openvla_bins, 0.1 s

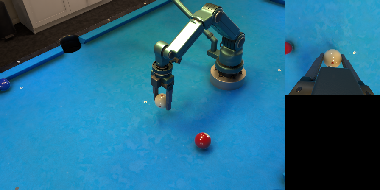R 74 29 1049, 4 75 66, -65 -48 59, 57. Camera 815, -8 -73 -68

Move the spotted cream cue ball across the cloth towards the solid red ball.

128 132 131 128 128 128 168
